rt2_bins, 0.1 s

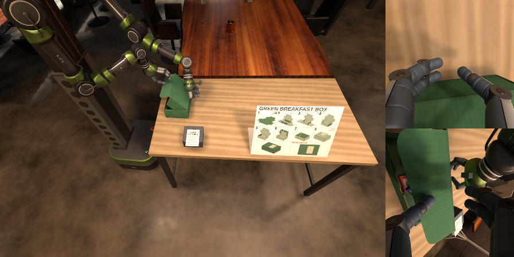R 468 11 1023, 74 1 -67, 67 1 74, 45, tips 0 -32 146, 12 31 146, -12 30 146. L 647 5 880, 28 -10 -96, -17 -98 5, 23, tips 0 21 145, 12 -19 147, -12 -20 146. Base. Camera 809 -881 1817, -13 55 -82, 99 12 -7

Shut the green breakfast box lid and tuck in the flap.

0 128 128 128 128 128 128 162 128 128 128 128 128 128 128 128 128 126 128 127 129 131 128 224 128 127 128 128 129 128 128 129 128 128 128 128
